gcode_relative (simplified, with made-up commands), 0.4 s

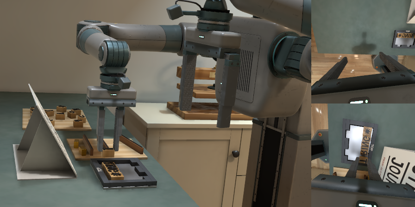R 556 20 68, 0 0 -100, 99 -17 0, 33. L 528 423 261, 0 0 -100, 0 -100 0, 128. Base. Camera 1073 1214 467, -47 -86 -20, -88 46 9

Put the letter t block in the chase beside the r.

T1 G91 G1 X1.0 Y2.2 Z-27.0 A0.0 B0.0 C0.0 S27.1
